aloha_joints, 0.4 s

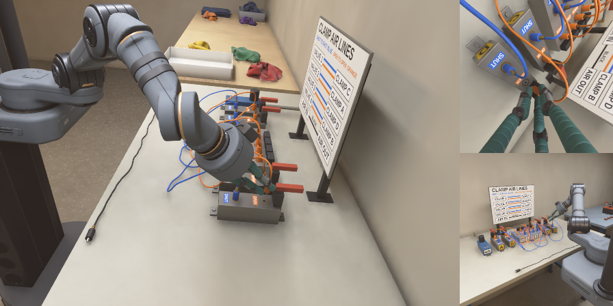R joints 5 41 50 70 32 72 -93, 713 -243 924, 60 36 -71, -13 92 36, 17. Torso joints 685. Base. Camera 602 -795 1362, 3 84 -54, 100 2 10
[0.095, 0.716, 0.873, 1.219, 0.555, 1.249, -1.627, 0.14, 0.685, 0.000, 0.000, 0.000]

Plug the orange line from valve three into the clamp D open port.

[0.090, 0.720, 0.882, 1.224, 0.562, 1.236, -1.634, 0.00, 0.685, 0.000, 0.000, 0.000]
